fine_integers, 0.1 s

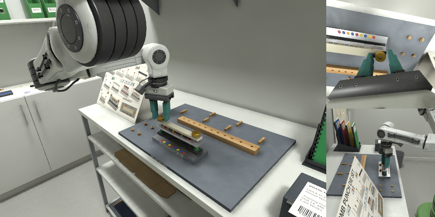R 598 204 114, 0 0 -100, -33 94 0, 40. Base. Camera 169 -333 443, 58 71 -40, 75 -66 -7
59813,20397,11369,5232,-30967,7,3973,0,0,0

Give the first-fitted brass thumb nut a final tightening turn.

59813,20401,11375,5199,-30971,-3,0,-1,0,0
